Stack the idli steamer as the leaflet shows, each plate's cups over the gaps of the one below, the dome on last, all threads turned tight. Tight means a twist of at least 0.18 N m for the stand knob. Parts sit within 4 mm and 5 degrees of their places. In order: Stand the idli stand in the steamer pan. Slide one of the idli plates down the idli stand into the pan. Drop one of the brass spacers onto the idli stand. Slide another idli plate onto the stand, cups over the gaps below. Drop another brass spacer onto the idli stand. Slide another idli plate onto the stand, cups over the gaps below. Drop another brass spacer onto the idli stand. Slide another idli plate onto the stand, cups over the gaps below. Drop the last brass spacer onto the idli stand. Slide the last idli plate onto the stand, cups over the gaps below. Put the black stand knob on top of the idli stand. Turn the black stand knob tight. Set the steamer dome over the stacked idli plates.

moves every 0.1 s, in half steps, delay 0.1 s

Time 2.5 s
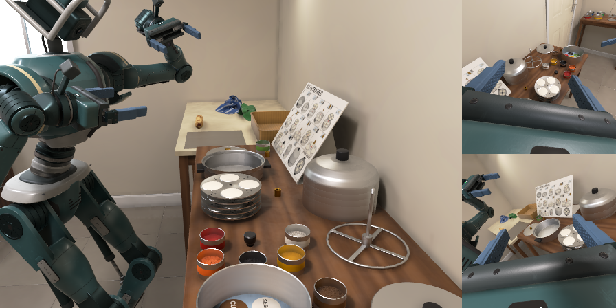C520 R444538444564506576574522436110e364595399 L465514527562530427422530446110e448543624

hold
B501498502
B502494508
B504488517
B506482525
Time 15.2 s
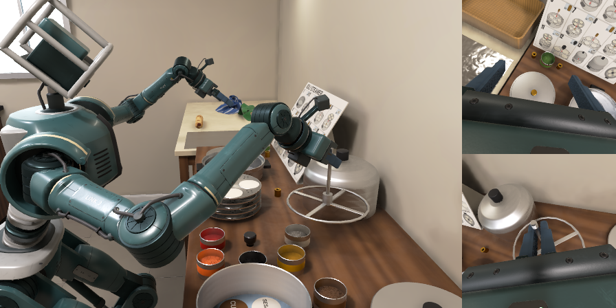C520 R554569441571556543551501414008e469577372 L496573598572565526534501406110e399581606

R438448560
R441464570
R446480579
R451496585500498500500e521488534
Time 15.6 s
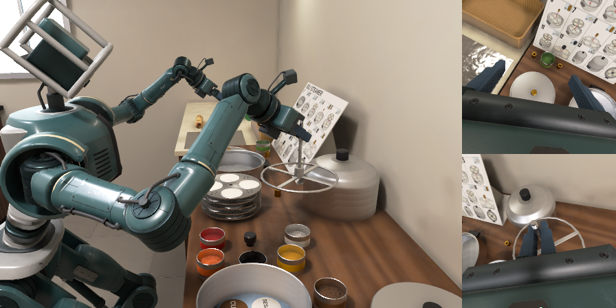C520 R541561456570556543552500415008e472572378 L495573598571565526534501406110e399581606

R453504593e525488545
R453508595501498502500e527490552
R453508595501498502500e527488560
R452506594
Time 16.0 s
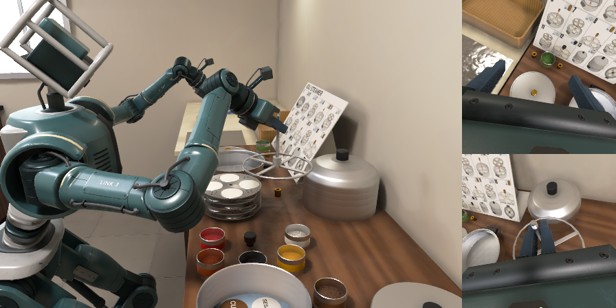C520 R530563477569557544553501415008e478570389 L496573598571565526534501406110e399581606

R453508593500498500500
R454510594
R455514596500498500500
R459520594
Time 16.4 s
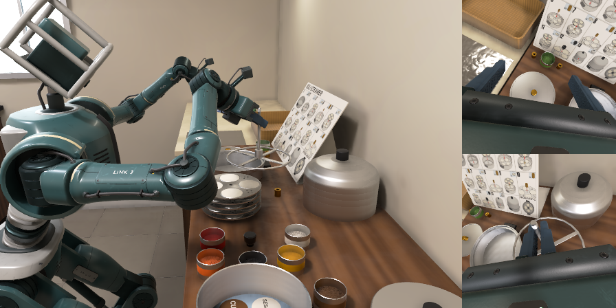C520 R520566498568557545554502416008e482568406 L495573598571565526534501406110e399581606

R464526591502498499500
R466530595
R466530595500498500500
R463528594
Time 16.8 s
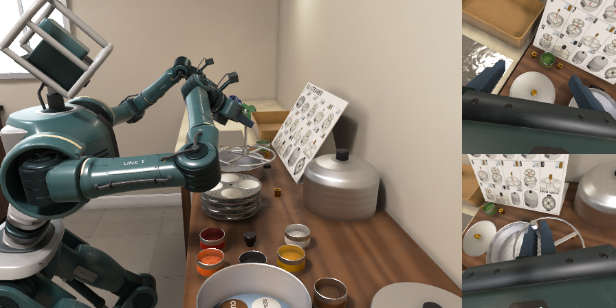C520 R512572519568557546555502416008e483568424 L495573598571565526534501406110e399581606

R466528590500498500500
R470530581
R475528569
R483522544500498500500
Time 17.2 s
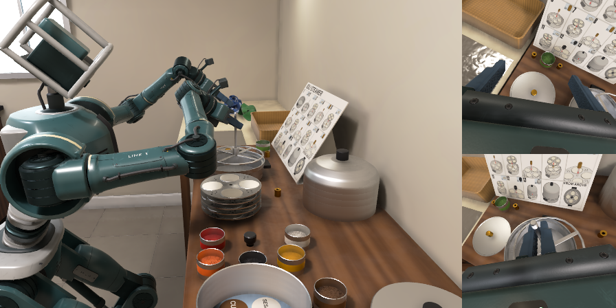C520 R505579537568557546555502417008e480569441 L495573598571565526534501406110e399581606

R490514519
R497508504
hold
R500498500
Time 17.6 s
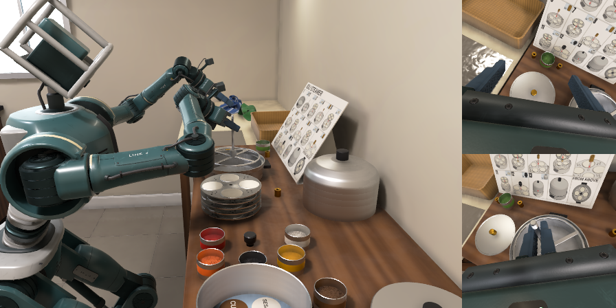C520 R504581540567557547556502417008e480570443 L495573598572565526534500406110e399581606

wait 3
R500502500
R501508502
R501520502
R499530503
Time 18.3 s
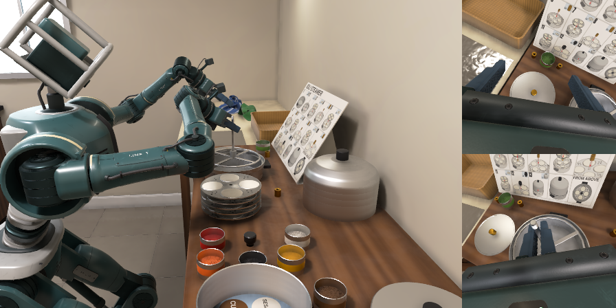C520 R504583540567557547556502417008e480571443 L495573598572565526534500406110e399581606

R498542501
R500550500
R500548500
R500542500
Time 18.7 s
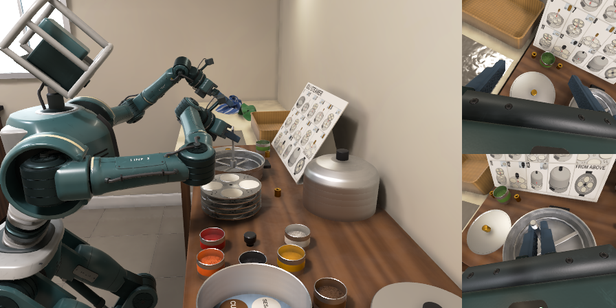C520 R504593540567557547556502417008e480577442 L495573598572565526534500406110e399581606

R499528498
R499516498
hold
R500502500500500500522
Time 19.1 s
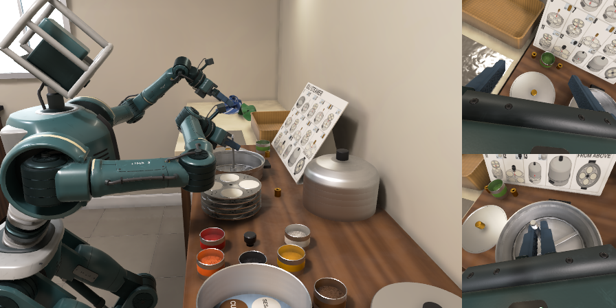C520 R504598540567557547556502417008e480579442 L495573598572565526534500406110e399581606

hold
hold
hold
hold
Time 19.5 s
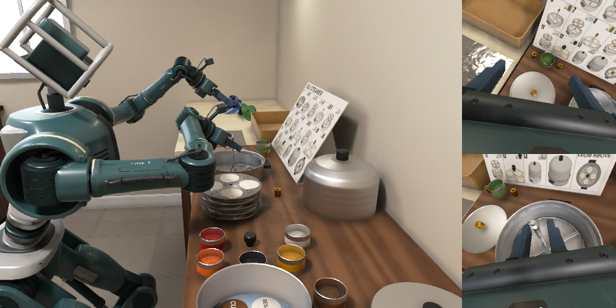C520 R504598540567557547556502417030e480579442 L495573598572565526534500406110e399581606

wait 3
R493492495 L498504485499502503487
R479486487 L498510467498504508473
R464478472499500503500 L496520440497506515500
R451474461497504506497 L495528418497508523472
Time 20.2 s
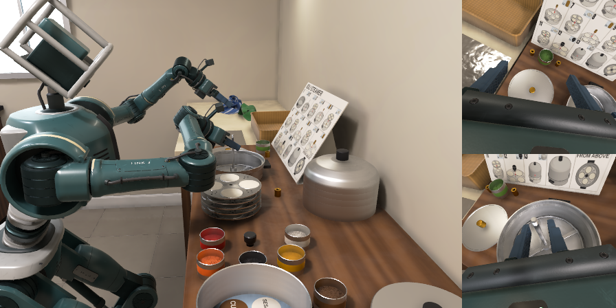C520 R502596539567557547556502417030e480579441 L495574595570567525533501405098e401581606

R439480449496508514500 L493530405496508525500
R435492438493512520494e503488489 L493532401496508525477
R450502427491514525500e505488476 L492532399496510525500e556484478
R465506417491516528496e509478458 L492532399497510527481e552464478
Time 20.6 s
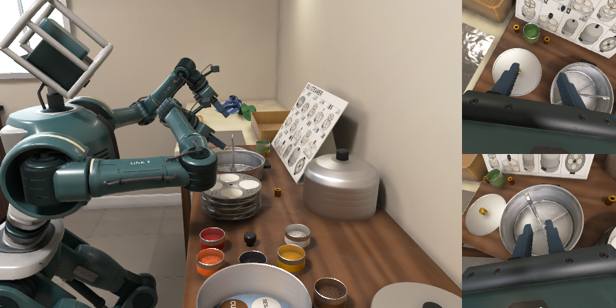C520 R490592528564565542552504415023e481576437 L494581575558579518526503404062e414582602

R488510406490518531500e510468437 L494532400497510527500e551460476
R506512400490518531497e508468424 L497532401494510526481e552458471
R512510399490518531500e503466416 L501532401494510526500e554454465
R512510399490518531500e498474414 L505532403494510526482e554450458
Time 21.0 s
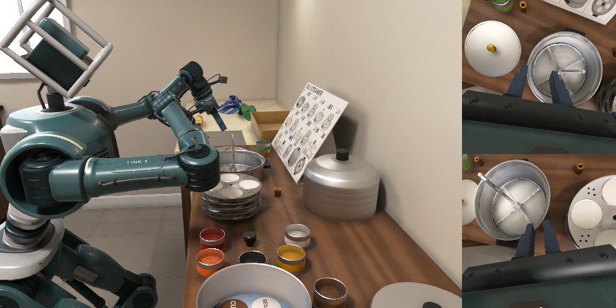C520 R486594505550582528538508408016e484569419 L493589550540591511517504402030e429571594

R514510398490518531500e491476411 L510532403495510528500e558452449
R513508401492518530500e487486416 L511530402496510525500e559460442
R511508402491516528500e485496421 L511530402496510525500e556470436
R513508401489516529500e479488422 L512532404494510526500
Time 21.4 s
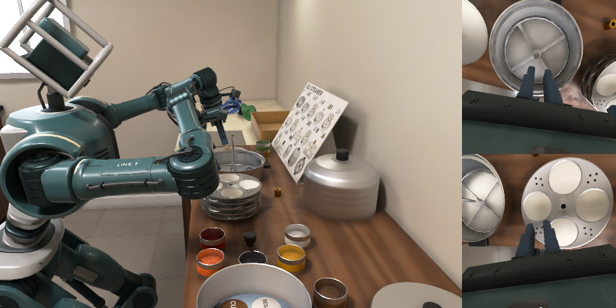C520 R489596483533593517523509403016e481566400 L495596528521598506509504401016e442562581

R516508402490516531500e476492424 L512530406493508525500
R519510407492516530500e475500436 L510526416496508521500e547502428
R527512414491516528500e476492445 L508520436498508517500e529484442
R533514424491516525500e480492461 L504512459497504511500
